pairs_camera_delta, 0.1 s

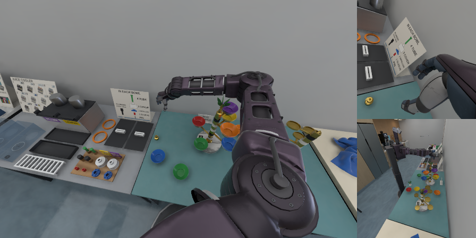R -90 -71 653, -15 68 71, -54 -66 52, 51, tips 12 9 104, 20 72 105, 5 73 105, -9 34 55, -18 33 50. Base. Head -36 49. Camera 759, 0 -65 -76

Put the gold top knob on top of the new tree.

position x=-24 y=+52 z=+52 rotation rx=+1.1 ry=+4.9 rz=+1.1 grip=+1 thumb thumb_x=+0 thumb_y=-2 thumb_z=+0 index index_x=+0 index_y=+0 index_z=+0 middle middle_x=+0 middle_y=+0 middle_z=+0 ring ring_x=+0 ring_y=+0 ring_z=+0 little little_x=+0 little_y=+0 little_z=+0 | base forward=+0 left=+0 turn_left=+0.0 | head pan=+0.1 tilt=+0.0
